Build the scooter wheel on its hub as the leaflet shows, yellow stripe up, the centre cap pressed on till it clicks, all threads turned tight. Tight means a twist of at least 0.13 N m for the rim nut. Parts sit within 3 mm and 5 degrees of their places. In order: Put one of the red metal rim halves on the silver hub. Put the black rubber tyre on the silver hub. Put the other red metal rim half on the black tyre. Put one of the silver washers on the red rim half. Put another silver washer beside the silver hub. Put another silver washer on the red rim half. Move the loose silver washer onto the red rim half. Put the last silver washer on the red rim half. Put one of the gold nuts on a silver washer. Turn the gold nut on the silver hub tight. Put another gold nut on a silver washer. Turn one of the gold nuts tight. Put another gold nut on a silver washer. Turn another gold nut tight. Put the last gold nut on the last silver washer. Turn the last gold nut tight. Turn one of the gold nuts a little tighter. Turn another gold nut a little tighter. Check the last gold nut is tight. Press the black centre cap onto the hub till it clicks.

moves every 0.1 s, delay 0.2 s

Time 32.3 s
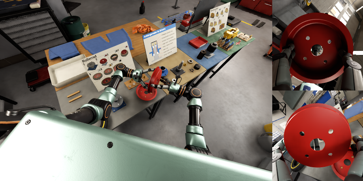C559 R533635347413510548546555570126t500407634i512593634m488593634e566630241 L530635349594501466522422559121t500568647i512429648m488429647e456619292

Rt500506504i500495504m500495504 Lt500538476m500470483
Rt500501500i500494504m500494504 Li500475486
Rt500513506i500491504m500491504
Rt500527511i500481508m500481508
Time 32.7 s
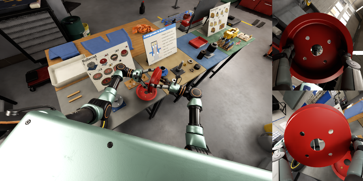C559 R533635347413510548546555570126t500411637i512588638m488588638e566630241 L530635349594501466522422559121t500567648i512428648m488429647e456619292

Rt500541514i500472510m500472510 Li500475486
Rt500540513m500472510 Lm500470482
Ri500472510
Lt500539476i500474485
L500498498m500469482
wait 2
Li500473485m500469481 B500499503
Lm500468481 B500497509
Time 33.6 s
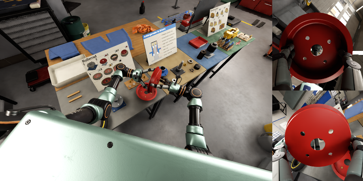C559 R533635347413510548545555570126t500413639i512586639m488586639e566630241 L530635349594501466522422558121t500567647i512429647m488429647e456619292

B499496517
B499494524
Lm500468480 B499492531
Li500472485 B499490538
